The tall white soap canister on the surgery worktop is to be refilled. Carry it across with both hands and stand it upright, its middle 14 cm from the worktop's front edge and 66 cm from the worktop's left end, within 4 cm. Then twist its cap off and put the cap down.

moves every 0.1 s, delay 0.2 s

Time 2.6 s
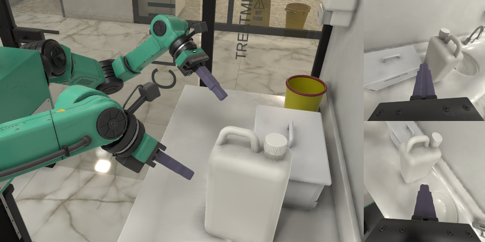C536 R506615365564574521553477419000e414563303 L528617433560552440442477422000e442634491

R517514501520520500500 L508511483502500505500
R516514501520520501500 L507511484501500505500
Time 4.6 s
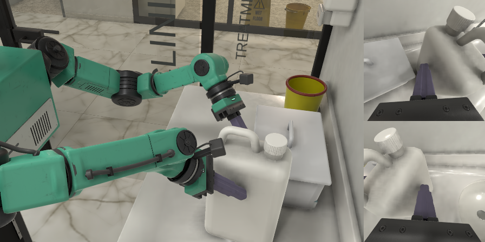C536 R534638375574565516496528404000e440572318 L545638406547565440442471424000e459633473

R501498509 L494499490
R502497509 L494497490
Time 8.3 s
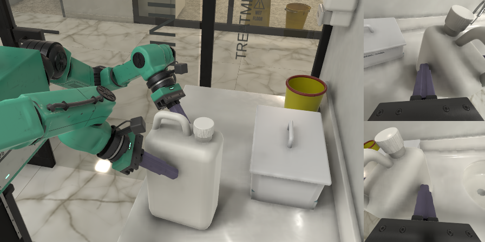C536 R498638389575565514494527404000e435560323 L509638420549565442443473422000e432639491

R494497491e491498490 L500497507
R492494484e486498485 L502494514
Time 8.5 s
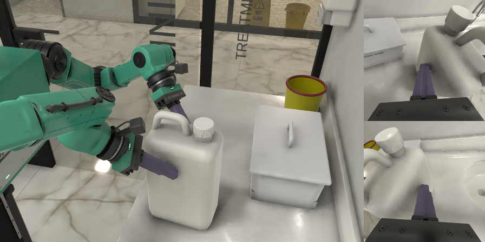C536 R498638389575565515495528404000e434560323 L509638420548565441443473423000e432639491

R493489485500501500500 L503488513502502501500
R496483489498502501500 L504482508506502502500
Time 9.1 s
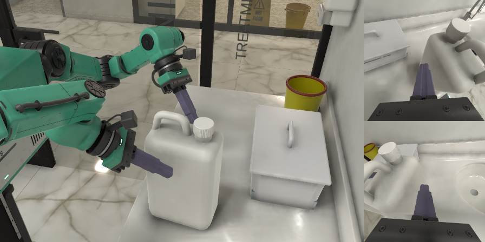C536 R495629383575565511492525403000e427557318 L512630425542573446440478423000e440632493

R497467505495505501500e494487514 L510469491515506506500e545465472
R498467507495505501500e496486517 L510468489515506506500e540458470
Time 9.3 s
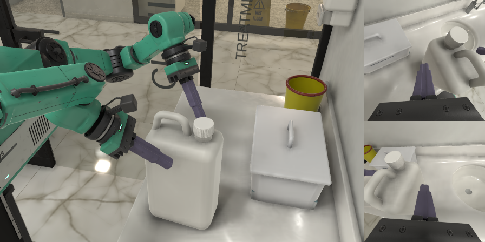C536 R495621384574567504487520403000e425553321 L515623424534582455438484423000e456620489

R499469511495505502500 L508468487515506506500e533455469
R499471516495505502500 L505469483514506507500e527452466
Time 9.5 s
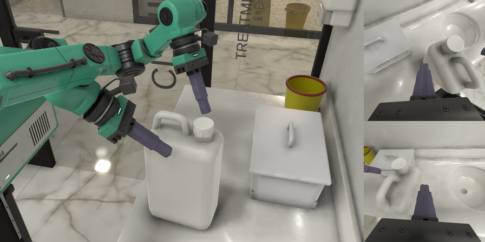C536 R495616385574568500484517403000e424551322 L517618422529587461436488424000e461616486

R500475521495506501500e503494516 L500472478514507507500e520449465
R501480525495506501500e508492538 L494475474514507507500e511446466
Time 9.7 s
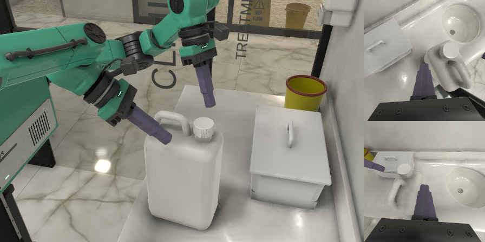C536 R495610388572569494480513403000e424548327 L519612420523593470433492426000e468607479

R501485528494506501500 L489480471514507508500e504447466
R501487530494505501500 L486485470514507508500e499450462
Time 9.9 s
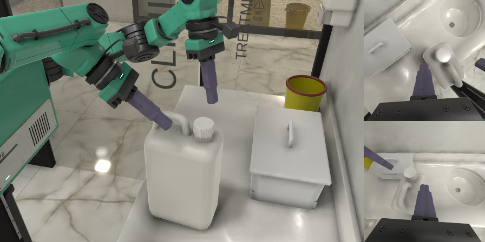C536 R495605393571569489476509403000e425547332 L519606415515597479429496429000e473596472

R501492527496504501500 L486490475512505507500e495460464
R501495521497503501500 L488494480509504505500e494473470
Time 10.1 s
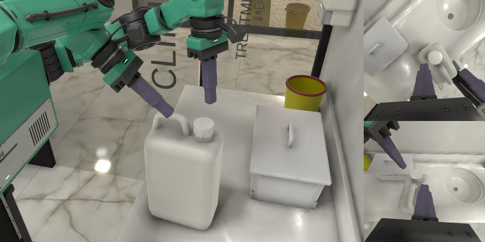C536 R496602399570569482472504404000e426545342 L516603409507599489426498433000e474584464

R500497512498502500500 L492497487505503503500e496486481
R500498505
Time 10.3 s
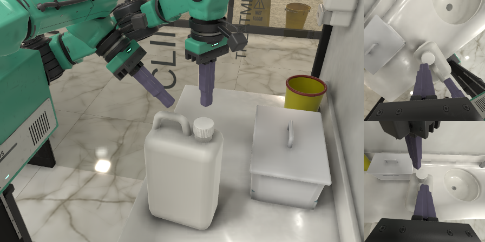C536 R496600406568570477468500405000e428546353 L513601403501600499423500436000e472573453

hold
hold
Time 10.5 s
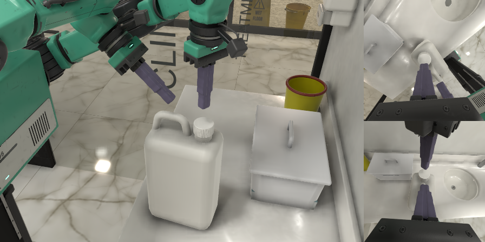C536 R496600407568570476467499406000e428546355 L513600401500600501422500437000e472572452

L498499499
hold
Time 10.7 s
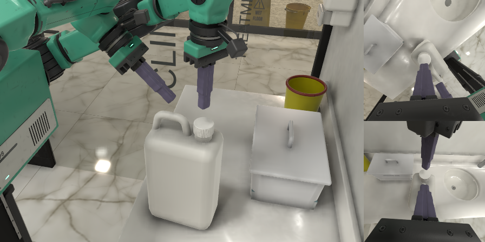C536 R496600407568569476467500405000e428546356 L513600402500600500422500437000e472572452

R498499498
R497498497
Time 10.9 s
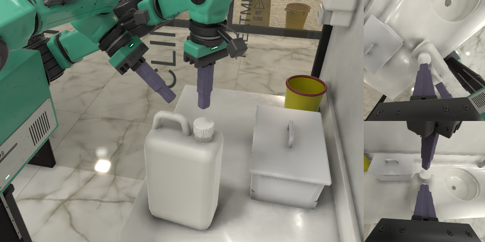C536 R496600407568569476468500405000e428546356 L513600402500600500422500437000e472572452

hold
hold
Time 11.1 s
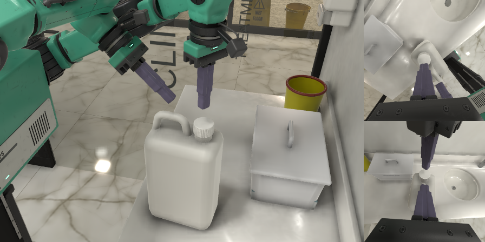C536 R496600407568569476468500405000e428546355 L513600401500600500422500437000e472572452

hold
R499501500500500500540 L499502500500504500540
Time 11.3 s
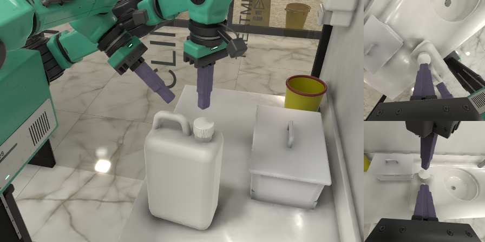C536 R496600407568569477468500405000e428546355 L513600401500600500422500437000e472572452

R500504500500500500540 L499504500500509500540e499497502
R500507500500501500540 L499507499500512500540e498496503
R500510500500501500511 L499509499500514500530e498498504
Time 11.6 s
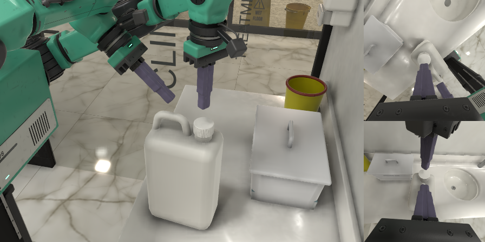C536 R496600407568569477468500405016e428546355 L513601401500600500420500440013e472571452

R499514501 L498513500500515500500
R499517501 L498516500500515500500
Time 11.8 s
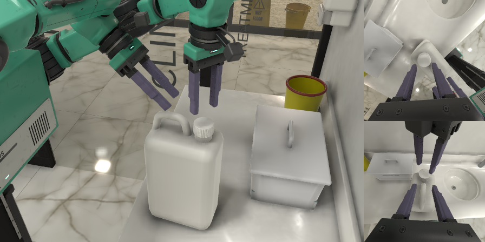C536 R496602407568569476467500406040e429546356 L513602401500600500416500446040e471571453

R500518500500501500500 L499518499499514500500
R500519499 L499518499499513500500
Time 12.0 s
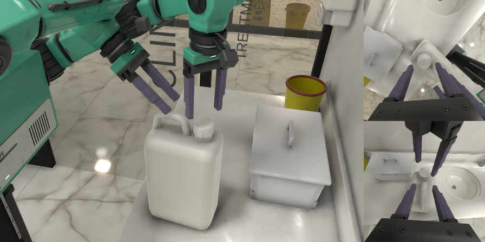C536 R497606407568569476467500406042e430547357 L513606401500600501409500458058e472572455

R499517499 L499517499500508500500
R498514499 L498514500
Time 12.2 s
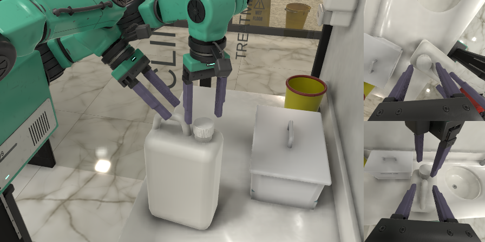C536 R497610407567570475466499406042e431548358 L513610401500600500405500468058e472574456

R498510499 L498510499
R498507499 L498507499
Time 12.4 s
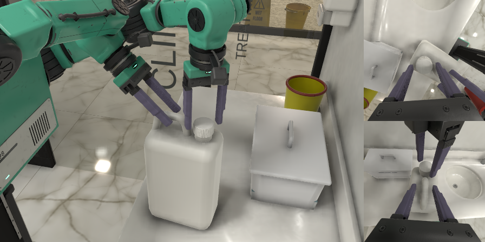C536 R497613407567569475466499406042e432549358 L513613401500600500404500472058e473575457

R498503499
hold
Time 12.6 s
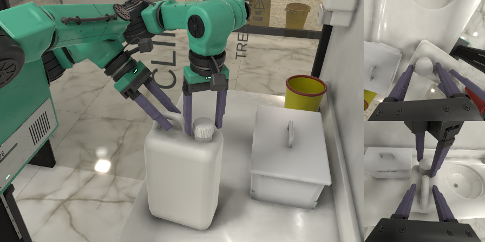C536 R497615407567569475466499406042e432549359 L513616401500600500404500472058e473576458

hold
hold
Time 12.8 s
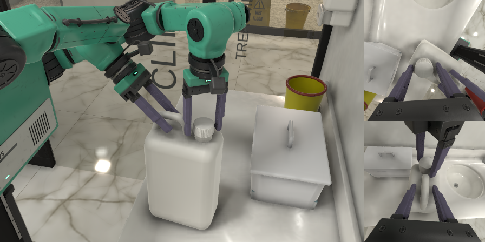C536 R497616407567569475466499406042e432549359 L513617401500600500404500472058e473576458

hold
L498499499
L497498499
hold
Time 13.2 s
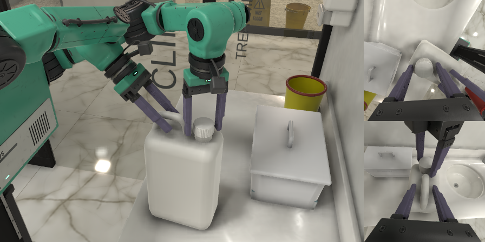C536 R497616407567570475466499406042e432549359 L513616401500600500404500472058e473576458

hold
hold
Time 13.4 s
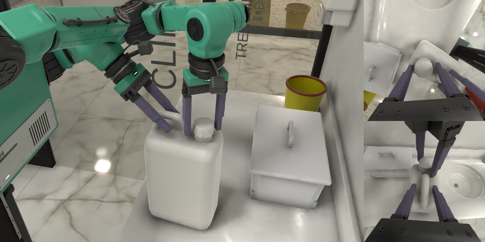C536 R497616407567570475466499406042e432549359 L513616401500600500404500472058e473576458

R499499499501500500460 L500500499500500500460
R499499499501500500460 L501500499500500500460
R498500499500500500460 L500499499500500500460
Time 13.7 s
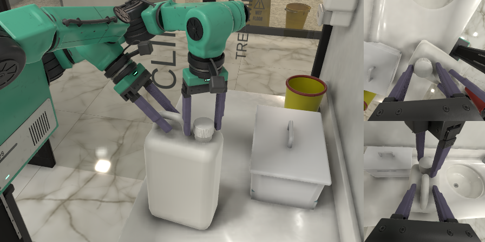C536 R497616407567570476466500406042e432549359 L513616401500600500404500472058e473576458

R498500499500500500460 L499499499500498500460
L499499499500484500490
